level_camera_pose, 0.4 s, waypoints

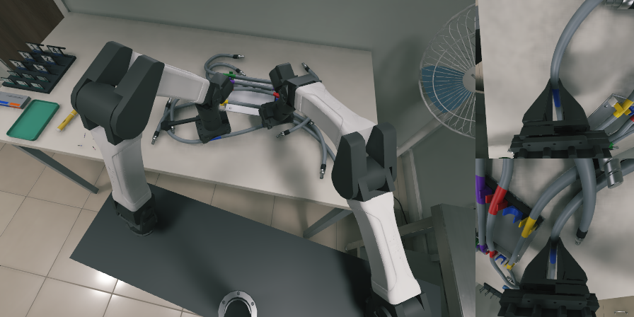R 148 658 495, -21 94 28, 25 32 -91, 12. L -114 670 422, 6 99 10, -26 -8 96, 11. Camera 707, 0 89 46, 100 0 0
R537664374479594528525532409012 L471667355506599510474492596011

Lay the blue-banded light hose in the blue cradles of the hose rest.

R536631394464572559526569432002 L480647363499595531465471589007
